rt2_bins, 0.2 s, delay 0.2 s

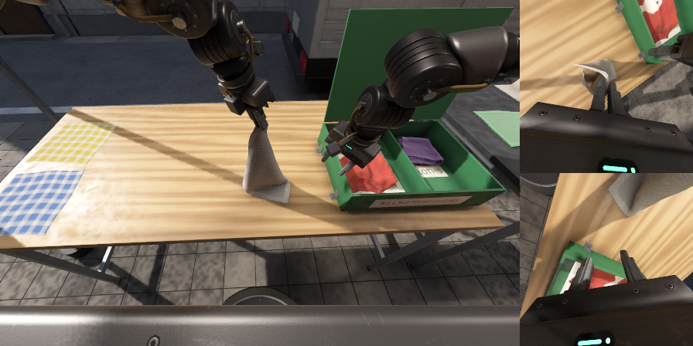R 477 -209 964, 17 10 -98, 67 72 19, 49. L 515 -3 1075, 15 -33 -93, -69 -71 15, 7. Base. Head 0 52. Camera 125 0 1375, 61 0 -79, 0 -100 0

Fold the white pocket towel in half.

0 128 128 128 128 128 128 141 127 146 112 134 130 128 237 128 128 128 128 128
